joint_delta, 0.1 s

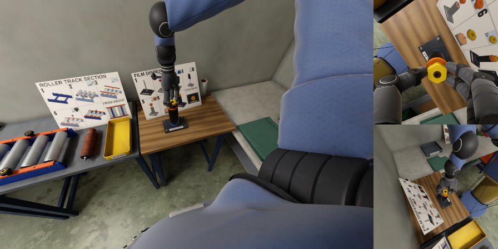R joints 131 37 -128 122 -65 21 -150, 645 -206 191, 0 0 -100, 76 -65 0, 35, tips 0 -28 175, 15 29 177, -15 30 178. Torso joints 653. Camera 126 -41 626, 59 -29 -76, -44 -90 0

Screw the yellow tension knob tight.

R495504510499492501623484t500523491i500482494m500481494
